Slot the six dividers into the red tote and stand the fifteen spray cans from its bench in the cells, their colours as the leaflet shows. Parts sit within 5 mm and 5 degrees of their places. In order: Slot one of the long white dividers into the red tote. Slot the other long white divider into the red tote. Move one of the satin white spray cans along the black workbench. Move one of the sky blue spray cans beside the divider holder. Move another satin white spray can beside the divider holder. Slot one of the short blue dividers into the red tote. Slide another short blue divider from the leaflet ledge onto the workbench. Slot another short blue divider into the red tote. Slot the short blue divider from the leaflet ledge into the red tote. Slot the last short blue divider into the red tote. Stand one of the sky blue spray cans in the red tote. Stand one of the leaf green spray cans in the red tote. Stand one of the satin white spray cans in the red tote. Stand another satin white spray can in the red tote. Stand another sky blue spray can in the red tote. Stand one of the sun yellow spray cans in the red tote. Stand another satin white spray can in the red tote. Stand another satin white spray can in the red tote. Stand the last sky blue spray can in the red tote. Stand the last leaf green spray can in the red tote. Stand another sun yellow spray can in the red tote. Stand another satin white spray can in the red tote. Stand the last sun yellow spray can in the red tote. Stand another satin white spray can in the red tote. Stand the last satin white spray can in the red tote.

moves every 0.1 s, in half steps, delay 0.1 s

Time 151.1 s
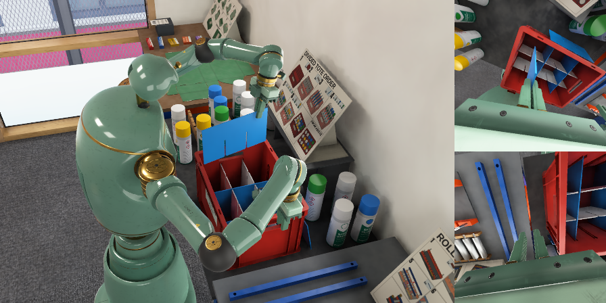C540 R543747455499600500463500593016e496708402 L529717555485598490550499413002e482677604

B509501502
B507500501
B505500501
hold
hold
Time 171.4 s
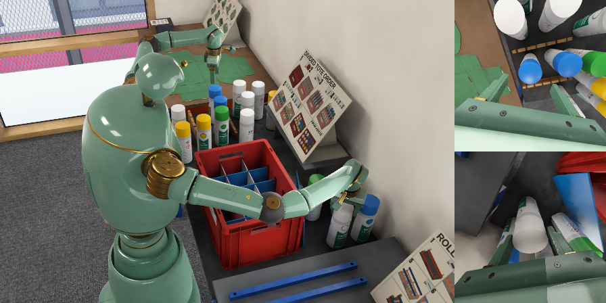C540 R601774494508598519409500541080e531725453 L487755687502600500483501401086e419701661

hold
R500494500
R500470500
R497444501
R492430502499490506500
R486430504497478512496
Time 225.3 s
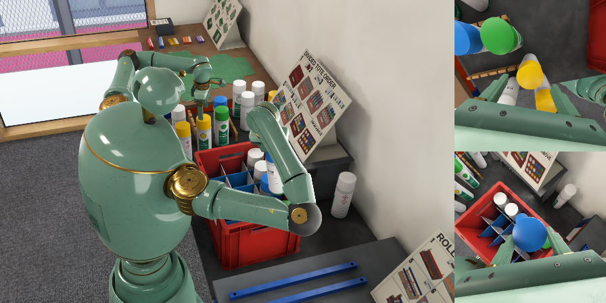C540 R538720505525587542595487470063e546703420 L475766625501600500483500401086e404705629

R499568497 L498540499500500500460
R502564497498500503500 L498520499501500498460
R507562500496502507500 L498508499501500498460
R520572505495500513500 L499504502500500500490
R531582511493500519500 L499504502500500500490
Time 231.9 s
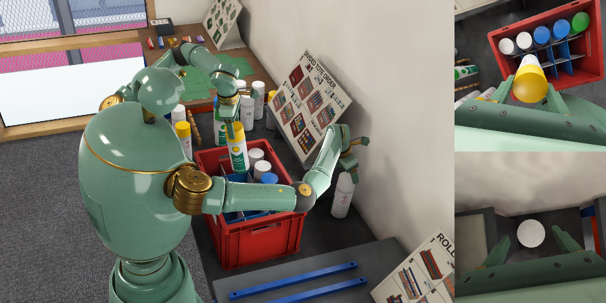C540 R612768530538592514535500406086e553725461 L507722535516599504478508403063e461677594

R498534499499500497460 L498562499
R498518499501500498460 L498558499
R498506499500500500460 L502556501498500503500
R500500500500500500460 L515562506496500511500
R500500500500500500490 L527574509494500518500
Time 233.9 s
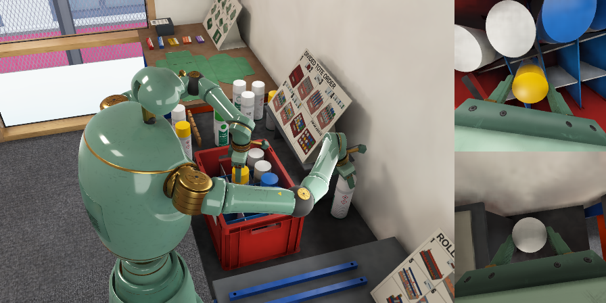C540 R612773530539591514535499406063e552727461 L514771537501600500477500403067e470707594

R500482500500498500500 L499482502
R500454500499496502500e505472499 L499456502
R500416500500492500500 L494434506
R496392500499486497500 L487428513500502500503
R492382502499482497500 L473444538
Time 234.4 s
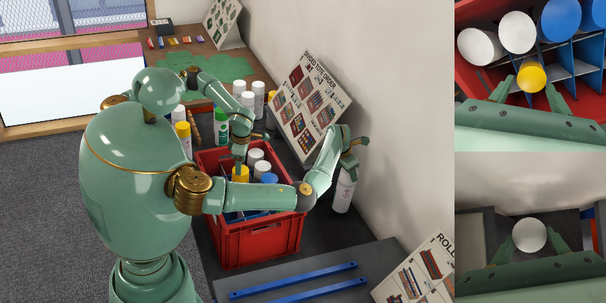C540 R612759530537592515541498409063e554720460 L513759539501600500477500403069e468699596

R489380503500480496500 L455474569500504500500
R481382505500478496500 L444494587500506500500
R471384506499476495500 L439500592
R459388506499474495500 L439500592500504500500e416504567
R446396505500474496500 L439500592499506502504e411504561
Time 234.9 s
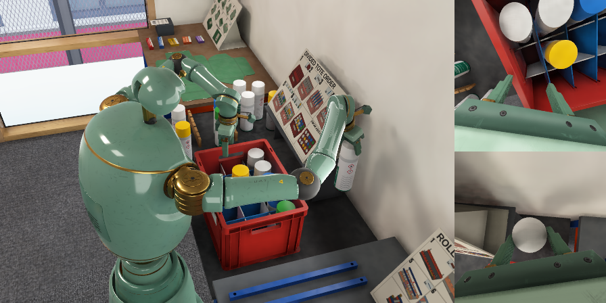C540 R607732531536591520557496418063e554709461 L501755558501600500474500404070e454696610

R429406507500472496500 L439498592501506503500e408500553
R413422509500472496500 L439498592502504501500
R402442509500472496500 L439500592502504501500
R393462509500472496500 L439500592502506501504
R387478510499474495500 L440498590502506501500
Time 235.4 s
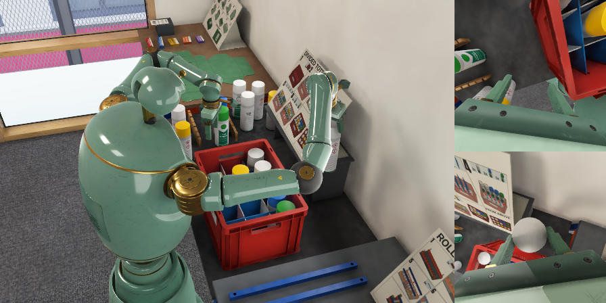C540 R582711533532590529577493437063e553698455 L483755586501600499468500405078e423697626

R384488511499476497500 L439498592502504501500
R382494514499476497500 L441500593500504500500
R384496515499476497500 L441500593500506500504
R382496519500476496500 L440498594502506501500
R383496521500476496500 L438498593502504501500
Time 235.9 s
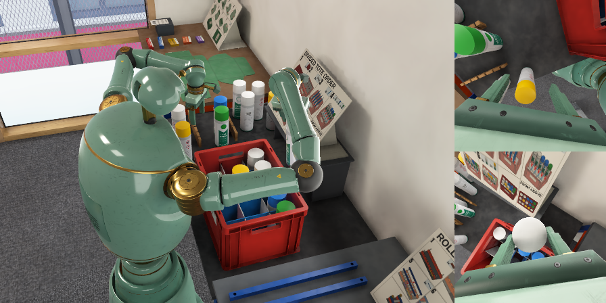C540 R555710537528589534588490454063e553695454 L469755608502600499464500407082e401699628

R384494524499476497500 L439500592502504501500
R385494525501476498500 L441500593502504501503
R386494528502476497500 L441500593502506501500
R385496530500476496500 L442500591
R387496531500478496500 L448498581502504501500
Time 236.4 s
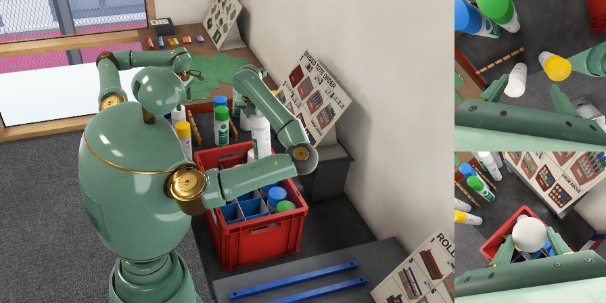C540 R522710545522589541596487476063e549686468 L452755635502600499460500409085e380703625

R390496533501478498500 L459500562
R409496528501480498500 L476500537502502501500
R437496521501486498500 L491500515
R463496511501492498500
R484498504
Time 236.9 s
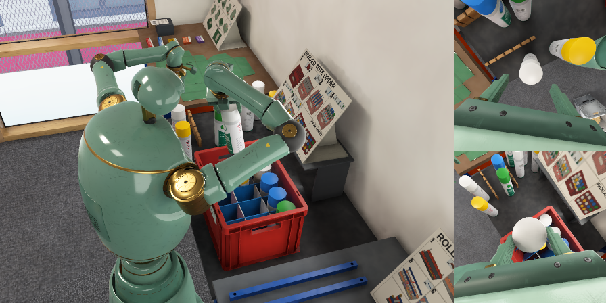C540 R502710552518588543598485490063e544682480 L446755644502600499458500409085e376705624

R496500500 L498498499
hold
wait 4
L501500498
hold
L501498498
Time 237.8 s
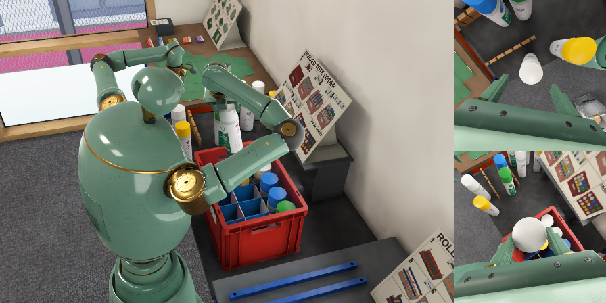C540 R501710552518588544598485491063e543681481 L446755644501600500458500409085e377705624

hold
hold
R498514499503500499500 L499522497
R496534500 L498548496502500501500
R498548499 L497568498
R498556499 L497572498
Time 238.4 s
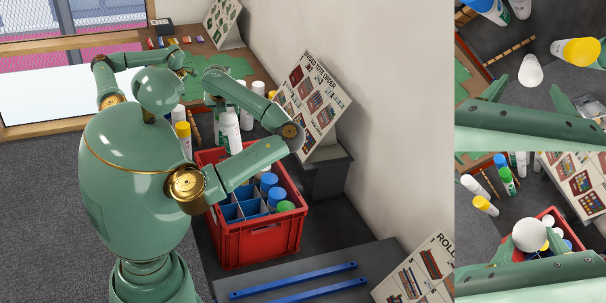C540 R500714552518588545598485491063e544684482 L446760644501600500458500409085e377706624

R498564499 L498560496500500500500e503506502
R498568496 L498540496500500500460
R499562497 L498520499500500500460
R501556498499500502500e509556505 L498506499500500500460
R512564503497500510500e514576492 L498506499500500500490
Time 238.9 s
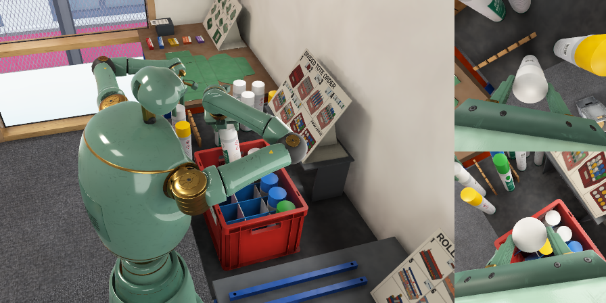C540 R500731552518587545598485491063e547696483 L446773644500600500458500409063e377708624

R525574508494500518500 L498506499500500500490
R533582508493500519500 L500506500500500500490
R528584507494500518500
R517588503 L498506499
R507584500
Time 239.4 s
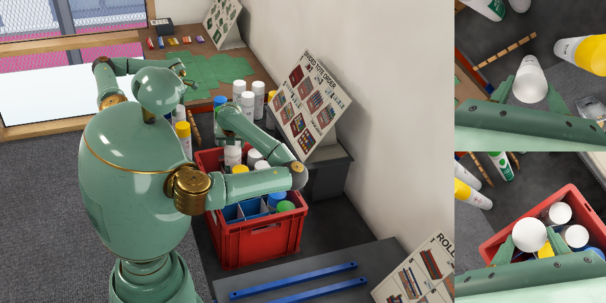C540 R506752554505591542600499491063e550720478 L446773644500600500458500409063e377708624

R498566499
R498544499
R498528499
R499520497e494524494
R499510497
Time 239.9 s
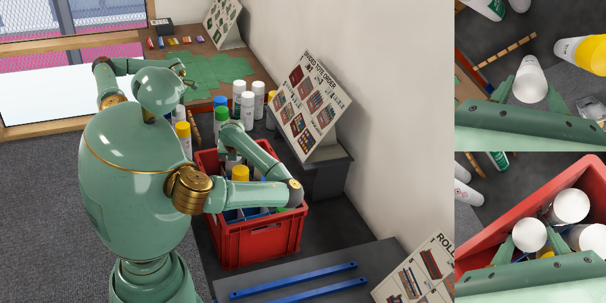C540 R506769554504591541600500491063e547735474 L446773644500600500458500409063e377708624

hold
R500502500
hold
R500498500500500500500
hold
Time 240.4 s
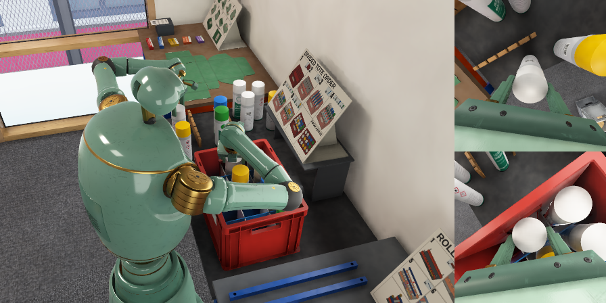C540 R507770554504591542600500491063e547736474 L446773644500600500458500409063e377708624

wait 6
R500498500500500500510
R500500500500500500503
hold
R498486499497500501500 L500488500
R497460501 L500462500
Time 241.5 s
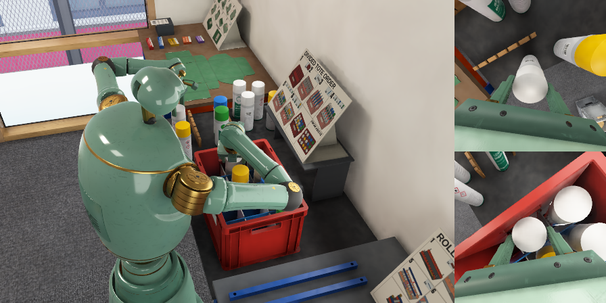C540 R507769554504591541600500491066e547735475 L446772643500600500458500409063e377708624

R502438497 L500426500501500498500
R508428486499504502500 L501400498
R525440461495512504500 L502384497500502496500
R549468434491522507500 L504384498
R563486414489530507500 L506386490502500497500
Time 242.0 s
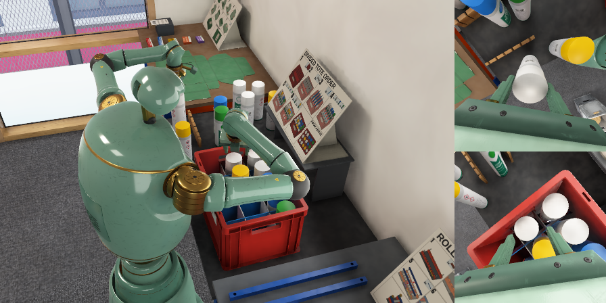C540 R512754546505593537598502482066e552721469 L446748644502600500457500410063e377703624

R566492409488532509500 L512388479
R566492409488532509500 L519394467502502497500
R566492409488532509500 L526404453502502497500
R566490409488532509500 L533414436502502497500e526456499
R566492409486532508500 L540428424500502496500e532452498
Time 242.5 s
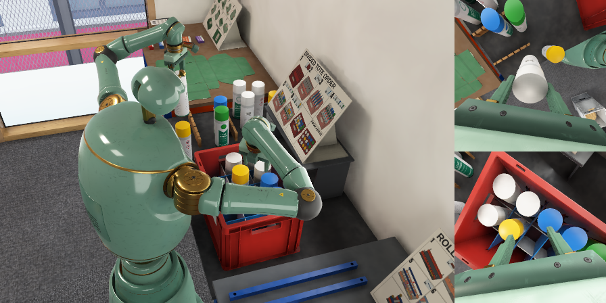C540 R530752522506596526588507454066e553714442 L452722633504600501457503410063e383693624

R566492409486532508500 L544444414500502496500e537464501
R566492409488532509500 L547458409502500497500e546466501
R566492409489532507500 L549470406502500497500e555472502
R566490409486532508500 L550478404e562476502
R564490408486532508500 L548488403501502498500e567478500
